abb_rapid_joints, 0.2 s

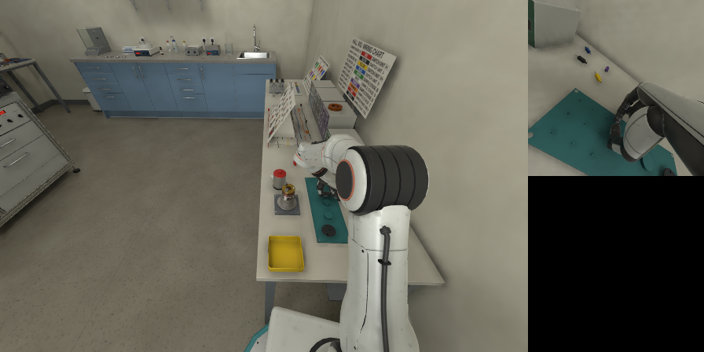R joints -15 31 96 -66 75 97, 661 13 13, 2 -4 -100, 21 -98 4, 0, tips 25 54 154, 26 82 157, 9 64 89, -14 61 79, -31 59 72. Torso joints 459. Camera 23 176 682, 72 17 -68, 23 -97 0
MoveAbsJ [-15.2,30.7,96.1,-66.0,75.2,96.6], vmax, fine, tool0;
g_MoveTo 0.0;
Set_thumb [24.7,54.4,154.2];
Set_index [26.2,82.2,156.6];
Set_middle [9.2,64.0,88.5];
Set_ring [-14.2,61.0,79.3];
Set_little [-31.0,59.4,72.1];
Set_torso [459.5];

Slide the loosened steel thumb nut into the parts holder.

MoveAbsJ [-15.2,31.6,96.2,-66.3,74.6,98.0], vmax, fine, tool0;
Set_thumb [25.8,61.7,151.0];
Set_index [27.5,73.7,152.5];
Set_middle [9.3,64.0,88.4];
Set_ring [-14.4,61.4,78.7];
Set_little [-30.4,59.2,72.6];
